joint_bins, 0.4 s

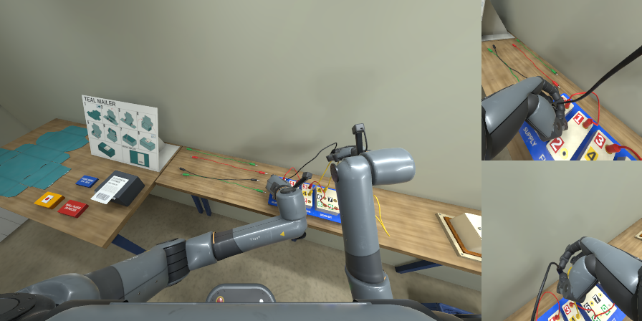R joints -2 14 0 139 -3 -90 89, 509 -312 228, 59 40 -70, 42 -90 -16, 0, tips 14 36 108, 25 56 110, 6 46 63, -14 43 56. L joints 27 -2 -68 87 -20 -84 140, 497 -182 65, 39 -56 -73, -69 -70 18, 0, tips 18 -39 105, 24 -48 105, 6 -45 63, -13 -42 57. Torso joints 719. Base. Head 0 48. Camera 126 0 622, 67 0 -74, 0 -100 0

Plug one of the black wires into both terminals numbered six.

127 128 127 130 127 128 128 0 128 128 128 128 128 128 128 128 128 128 128 128 127 129 127 130 127 128 128 0 128 127 129 128 129 128 128 128 128 128 127 127 128 128 128 128 128 128
